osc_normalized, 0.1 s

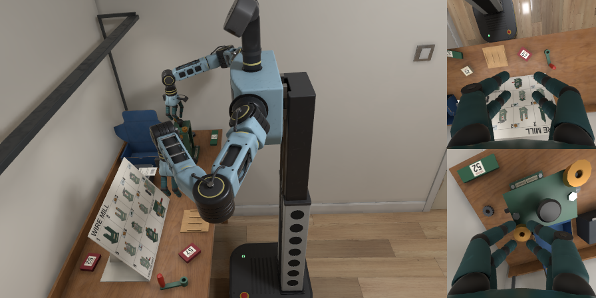R 450 -449 1017, 0 1 -100, 35 94 0, 15, tips 19 -16 131, 19 15 131, -19 16 131, -19 -16 131. L 330 235 1141, -1 0 -100, 16 99 0, 37, tips 19 27 131, 19 -26 131, -19 -26 131, -19 26 131. Base. Camera 83 1052 1897, 7 -80 -59, -100 -3 -8

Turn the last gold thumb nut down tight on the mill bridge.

[-0.003, 0.004, 0.005, -0.005, -0.009, 0.334, 0.73, 0.000, 0.000, 0.000, 0.000, 0.000, 0.000, 0.000, 0.000, 0.000, 0.000, 0.000, 0.000, 0.000, 0.000, 0.000, 0.000, 0.000, 0.000, 0.33, 0.000, 0.000, 0.000, 0.000, 0.000, 0.000, 0.000, 0.000, 0.000, 0.000, 0.000, 0.000, 0.000, 0.000, 0.000]
